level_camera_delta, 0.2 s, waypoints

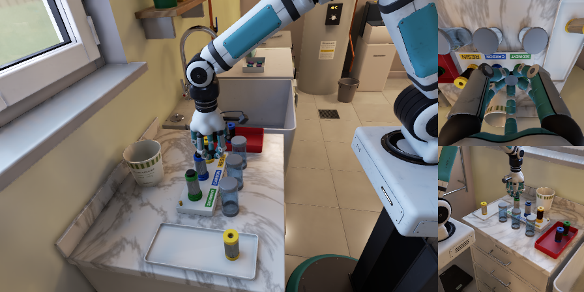R -58 455 598, 0 100 0, -91 0 -41, 22, tips 0 -18 146, 18 -6 147, 12 16 146, -11 15 147, -17 -6 146. Base. Camera 650, -5 59 81, 100 8 0

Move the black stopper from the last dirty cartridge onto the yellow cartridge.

R510511450499500500486t500515492i477508486m486481486r515480485l521507487 B500500500
